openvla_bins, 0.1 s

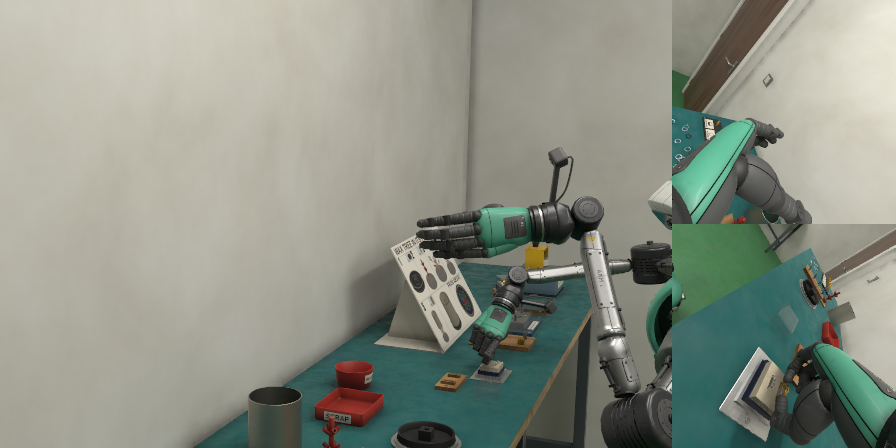R 356 333 2124, -31 93 22, -37 10 -92, 8, tips 17 30 107, 18 62 108, 7 44 65, -10 42 58, -22 41 53. L 174 -3 1443, -79 3 61, 60 -14 79, 96, tips 15 12 123, 21 -106 124, 4 -106 125, -13 -107 122, -28 -104 102. Base. Camera 696, 1 -99 -16

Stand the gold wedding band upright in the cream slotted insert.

128 128 128 128 128 128 23 128 126 128 128 130 128 128 128 129 128 128 128 128 128 128 128 128 128 128 128 128 255 128 128 128 128 128 128 128 128 128 128 128 128 128 128 128 128 128 128
